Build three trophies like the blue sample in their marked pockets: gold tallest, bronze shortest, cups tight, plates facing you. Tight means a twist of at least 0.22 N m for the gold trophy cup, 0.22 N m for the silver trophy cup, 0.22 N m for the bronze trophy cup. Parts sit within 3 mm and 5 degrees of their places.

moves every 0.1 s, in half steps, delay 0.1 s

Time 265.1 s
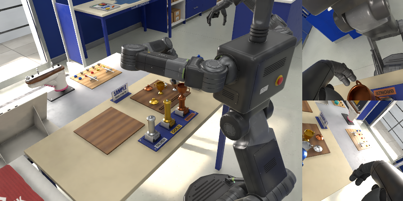C534 R595634651500600500401500514069t515505624i523589626m507588626r490540566l479539560e663624601 L532675545500600499403500523065t515493624i524414625m506413625r490459564l478460558e475609492

L501500498503392499500r500500501l501500501e480460424
L502502496503412497500r500501501
L502502496503424499500
L501502498503432499500r500501501l500501501e509438484
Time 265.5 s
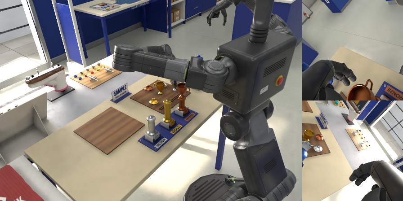C534 R595634651500600500401500514069t515505624i523589626m507588626r490540566l479539560e663624601 L532675545500600500412500453065t515493624i524414625m506413625r490459565l479460559e470601476

L502506496500442500500
L500508496500452500500e515450506
L501510494500456500500e503494499
L502508496501456498500e485540485
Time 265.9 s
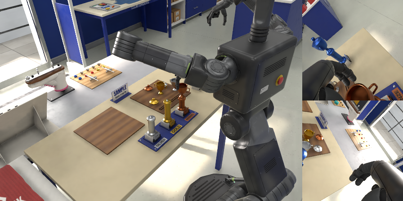C534 R595634652500600500401500514069t515505624i523589626m507588626r490540566l479539560e663624601 L532677545500600500437499422065t515493624i524414625m506413625r490460566l479461560e473590475

L499508497501456498500t500497500i499503500m501503500e479566482
L496512498500470500500t500492500i499509500m501508500e486556492
L498512499502488501500t500488500i500513500m500512500
L501508498t500489500i500512500m500512500
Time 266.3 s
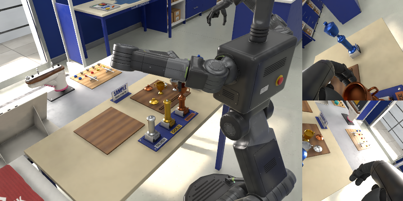C534 R595634651500600501401500514069t515505624i523589626m507588626r490540566l479539560e663624601 L532680545500600499458500409055t515489624i523419625m507419626r490460566l479461560e470599472

Lt500499500i500499500m500505500
Lt500493499i499502500m500502499r500500499l500500499
L500502496498502499500t501484498i499506499m500505498r500500497l501500498
L500502496498518499500t501477496i499511498m500509497l501500497e508468512
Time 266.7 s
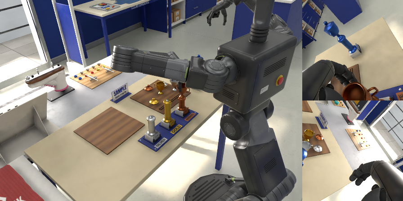C534 R595634652500600500401500514069t515505624i523589626m507588626r490540566l479539560e663624601 L532680545500600500458500409049t515486624i523423626m506423626r490460566l478461559e470601472

L500500496500534500500r500500497
L499500497500542500500t501478496i499512498m500512497r500500497l501499497
L498500499500542500500r500500497e512472518
L498500499501542503500r500500497l500500498e498518506
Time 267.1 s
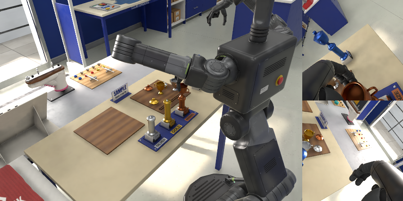C534 R595634652500600500401500514069t515505624i523589626m507588626r490540566l479539560e663624601 L532680545500600499438500422047t515485624i524424625m506423625r490460562l479461556e472593475

L499500497500548500500r500500497l500500498
L497500497500560500500
L499500497500568500500r500499498l500499498
L499500497500576500500
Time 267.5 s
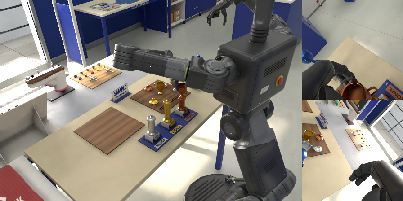C534 R595634651500600501401500514069t515505624i523589626m507588626r490540566l479539560e663624601 L532680545500600500414500450047t515485624i524424625m506423625r490460559l479461553e470600475

L499500497498592499500e510544552
L499500497500610500500r500499499l500499499
L501500498500622500500e537524596
L499500497499622502500
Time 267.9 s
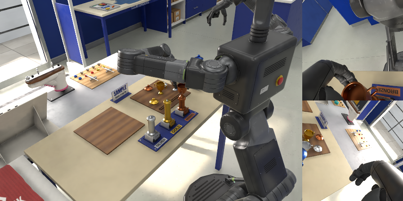C534 R595634651500600500401500514069t515505624i523589626m507588626r490540566l479539560e663624601 L532680545500600500401500516047t516485624i524424625m506423625r490459557l479459552e472610485

L501500498499622502500r499499499l500499499e555506600
L501500498499622502500
L499500497499622502500e560494582
L499500497499622502500r500499499
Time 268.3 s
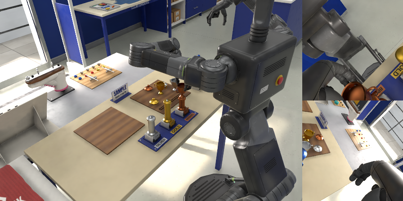C534 R595634652500600500401500514069t515505624i523589626m507588626r490540566l479539560e663624601 L532680545501600500448500586047t516485624i524424625m507424625r490458556l478458551e482612504

L499500497501622503500e552488557
L499500497501614503500t500483497i499508499m500508498
L499500497501574503500t500494500i500503500m500503500e529488528
L501496498501530503500t500501500i500499500m500499500r500501500
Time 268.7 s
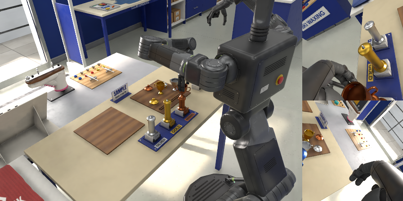C534 R595634652500600500401500514069t515505624i523589626m507588626r490540566l479539560e663624601 L532680545501600500527500596047t516485624i524424625m507423625r490457556l478458551e492610515

L500492500t500501500i500499500m500499500
L498486499502494501500t499501500i500498500m500498500
L499478497500456500500t499502500i500498500m500498500
L499474497500414500500t499505500i500494500m500494500r500500502l500501501e474496474
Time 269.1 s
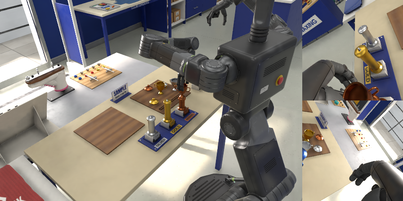C534 R595634652500600500401500514069t515505624i523589626m507588626r490540566l479539560e663624601 L532679545500600500528500596052t516488625i524421625m507421625r490458556l478458551e493608516

L499480497500392500500t499506500i499491500m500491500r500499504e463500460
L497486497500388500500t499504500m500494500r500501504l501502505e459502454
L497494497500388500500i500497500r500501503l501501504e452504440
L497496497500390500500i500501500r500503504l501501506
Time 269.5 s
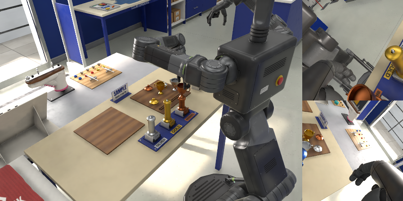C534 R595634652500600500401500514069t515505624i523589626m507588626r490540566l479539560e663624601 L532675545500600500455500589065t515493625i523412625m507413625r490459560l478460554e486608508

L500498496500388500500e448504419
L500498496503388499500r500501503l500501504
L499498497503390499500r500500502l500500502e459488413
L499498497501388498500l500500501
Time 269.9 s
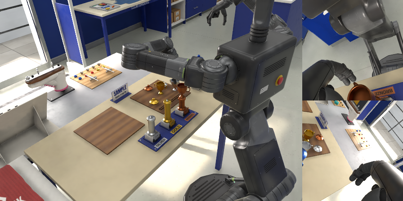C534 R595634652500600500401500514069t515505624i523589626m507588626r490540566l479539560e663624601 L532675545500600500405500530065t515493625i524414626m507413625r490461564l479461559e476608493

L499498497500390500500r500499501e476466420
L500498496503394499500r500499501
L502498496503416499500e497446455
L502500496503440499500
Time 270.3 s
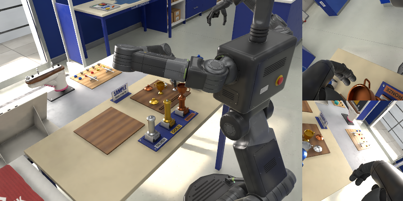C534 R595634651500600500401500514069t515505624i523589626m507588626r490540566l479539560e663624601 L532675545500600499410500456065t515493625i524414626m507413625r490460565l479461560e470602477

L501502498502456501500
L501502498502458501500e522432509
L499500497500458500500e531424520
L500500496500460500500e524444515
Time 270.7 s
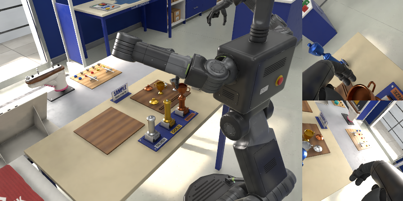C534 R595634652500600500401500514069t515505624i523589626m507588626r490540566l479539560e663624601 L532676545500600500430500429065t515493625i524414626m507413625r490460566l479461560e473590475

L502506494500462500500e502496501
L502508494500464500500
L499508497500464500500e471570481
L496506498500464500500e473578482
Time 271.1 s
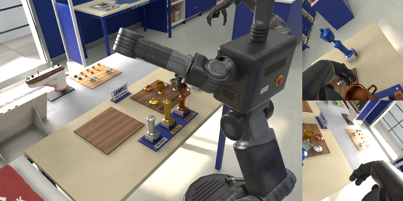C534 R595634651500600500401500514069t515505624i523589626m507588626r490540566l479539560e663624601 L532677545500600499451499413065t515493625i524414626m507413625r490460566l479461560e474587476

L496508498502462501500
L498510499502470501500t500495500i500505500m500506500e487556494
L501512498t500490500i500511500m500511500
L501510498t500489500i500512500m500512500
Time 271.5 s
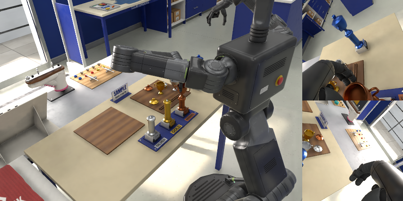C534 R595634651500600500401500514069t515505624i523589626m507588626r490540566l479539560e663624601 L532679545500600500472500404060t515491625i523416626m507416625r490460566l479461560e470601473

Lt500489500i500512500m500512500
Lt500498500i500501500m500501500
Lt501489498i499503499m500504498r500499499l500500498
Lt501480496i499507498m499507497r500500497
L500500496500510500500t501478496i499510498m499510497l501500497
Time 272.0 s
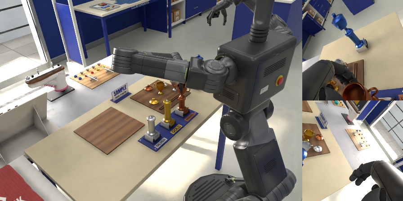C534 R595634652500600500401500514069t515505624i523589626m507588626r490540566l479539560e663624601 L532680545500600500472500404048t515486625i524423626m507423625r490460565l478461559e469603473

L500500496500528500500t501477496i499512498m500512497r500500497
L502500496500540500500t501478496m500512497r500500497l501499498e512450512
L502500496500546500500r500500497l501499498
L500500496498548499500r500500497l500500498
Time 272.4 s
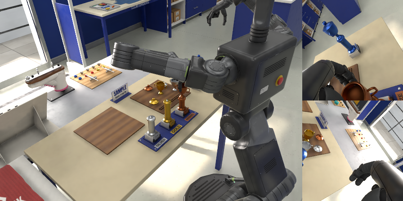C534 R595634651500600500401500514069t515505624i523589626m507588626r490540566l479539560e663624601 L532681545500600500453500412047t515485624i524424625m506423625r490460561l479460556e470598473

L498500499500544500500r500500497l500500498e521452527
L497500501500538500500e499506506
L499500497500538500500r500499498l500499498
L498500495500538500500e477572483
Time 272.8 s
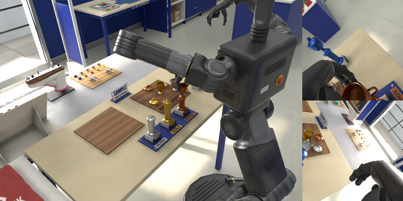C534 R595634652500600500401500514069t515505624i523589626m507588626r490540566l479539560e663624601 L532680545500600499429500429046t516485624i524424625m506424625r491460558l479460553e474590478

L497500497500538500500
L499500497500540500500r499499499l500499499
L499500497500560500500
L499500497500584500500
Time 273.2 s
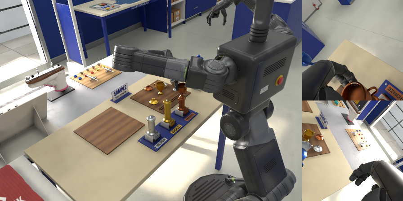C534 R595634651500600500401500514069t515505624i523589626m507588626r490540566l479539560e663624601 L532680545500600500412500452046t516485624i524424625m506423625r490459557l478459552e470602476

L499500497500600500500t499478495r500499499e517542566
L499500497500608500500
L501500498500612500500e539518593
L501500498499614502500
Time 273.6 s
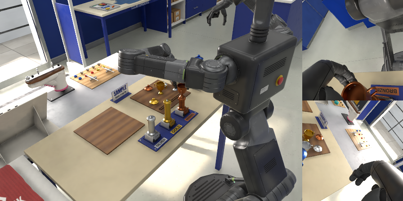C534 R595634652500600500401500514069t515505624i523589626m507588626r490540566l479539560e663624601 L532680545501600500402501521046t515485624i524424625m506423625r490458556l478458551e473611487

L499500497501614503500e549504588
L499500497499612502500
L499500497499612502500e554492573
L499500497501614503500
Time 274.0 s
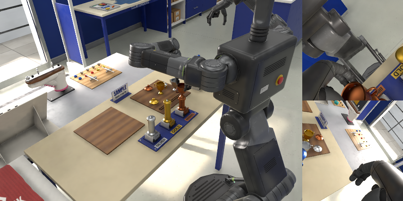C534 R595634652500600501401500514069t515505624i523589626m507588626r490540566l479539560e663624601 L532681545501600500447501585046t515485624i524424625m506424625r490458556l478458551e482612504

L499500497501614503500e552484557
L501500498501612503500t500479497m500511498r500499500
L501500498501586503500t500490499i500505499m500505499
L501498498501542503500t500501500i500499500m499500500r500501500
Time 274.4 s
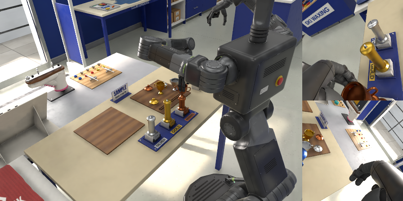C534 R595634651500600500401500514069t515505624i523589626m507588626r490540566l479539560e663624601 L532680545501600499523501597047t515485624i524424625m506423625r490457556l478458551e492610515

L498494499m500499500r500501500
L496488498t499501500i500498500m500498500
L499480497502470501500t499501500i500498500m500498500e492492492
L499474497502422501500t500503500i500497500m500497500e477494477
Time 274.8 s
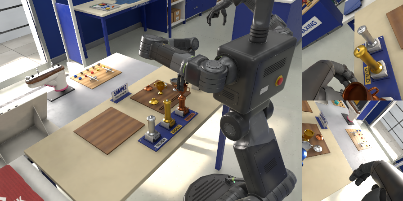C534 R595634652500600500401500514069t515505624i523589626m507588626r490540566l479539560e663624601 L532679545500600499531501595052t515488624i524421625m506421625r490458556l478458551e493609516

L499478497502388501500t500507500i499492500m500492500r500502502l500501503e464498463
L497486497500376500500t500506500i499491500r500501506e453504447
L497490497500376500500t500503500i500495500r500500505l501503504e446508433
L497496497500374500500m500499500r500500503l501501505e441506418
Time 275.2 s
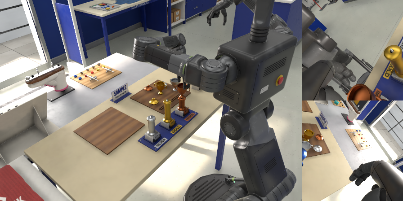C534 R595634652500600500401500514069t515505624i523589626m507588626r490540566l479539560e663624601 L532676545500600500455500589066t515493624i523412625m506414625r490460560l478459554e486608509

L500498496501374498500i500501500r500500502
L500500496503376499500i500501500r500500502e448492402
L499498497503374499500r500500502l500500502
L499496497502374501500r500500502e467466403
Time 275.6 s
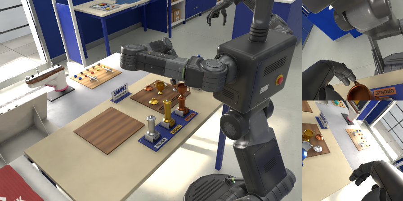C534 R595634651500600500401500514069t515505624i523589626m507588626r490540566l479539560e663624601 L532676545499600500402499521065t515493624i524413625m506413625r490459563l479460558e475608491

L502498496501386498500r500500502
L502500496503408499500r500500502e492452447
L501502498503422499500e505436472
L500502500503430499500e522410499
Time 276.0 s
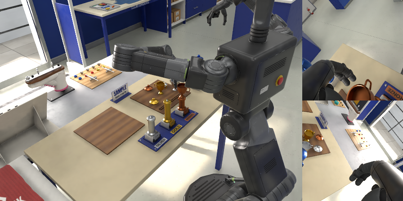C534 R595633651500600500401500514069t515505624i523589626m507588626r490540566l479539560e663624601 L532676545499600499414499449065t515493624i524413625m506413625r490459565l479461560e470601475

L501504498501442498500
L502504494500456500500e525440517
L503508493500462500500e503498503
L500508496501462498500e482544486
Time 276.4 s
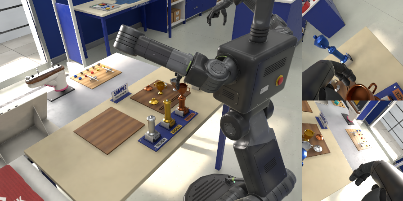C534 R595634652500600500401500514069t515505624i523589626m507588626r490540566l479539560e663624601 L532677545500600499440499420065t515493624i524413625m506413625r490459566l479461560e475585477

L497508497501460498500e471574477
L496506498500462500500t500498500i500502500m500501500e474578480
L498508499502472501500t500493500i500507500m500507500
L501512498t500487500i500512500m500512500
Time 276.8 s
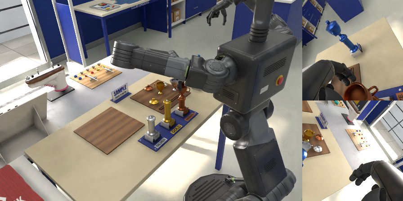C534 R595634651500600501401500514069t515505624i523589626m507588626r490540566l479539560e663624601 L532679545501600499463500407064t515492624i524414625m506414625r490459566l479461560e471597473

L501510498t500488500i500512500m500512500
Lt500494500i500510500m500510500
Li499500500m500501499
Lt501485498i499503499m500503498r500500497l500500497
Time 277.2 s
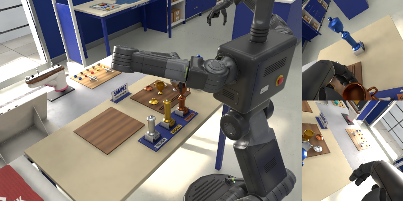C534 R595634652500600500401500514069t515505624i523589626m507588626r490540566l479539560e663624601 L532680545500600500466500406048t515487625i524424626m506424626r490459566l479461560e470601473

L500502496500510500500t501477496i499507499m500507497
L500502496500524500500i499508499l501500497
L501500498500536500500t501477495i499512498m500512497r500500497l501499498e514452517
L501500498498538499500t501478496l501499498
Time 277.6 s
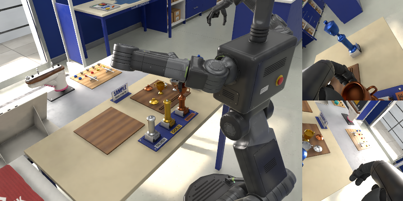C534 R595634651500600500401500514069t515505624i523589626m507588626r490540566l479539560e663624601 L532681545500600500456500410047t516484624i523423625m506422625r490460563l479461557e470599473

L501500498499538502500r500500497l500500498
L499500497499536502500m500511498r500500497l500500498e518462523
L498500499500538500500e497514503
L498502499500546500500r499499497l500499498e476572485
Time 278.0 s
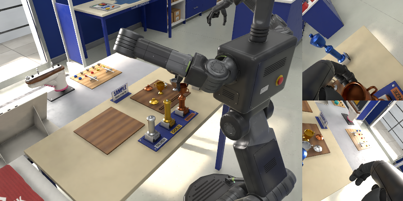C534 R595634652500600500401500514069t515505624i523589626m507588626r490540566l479539560e663624601 L532681545500600499434499425046t516485624i524423625m506423625r491460559l479460554e474588478

L497502497500556500500
L498502495501564498500
L499502497501568498500t500477496r500499499l500499498
L499502497499588502500e509548550
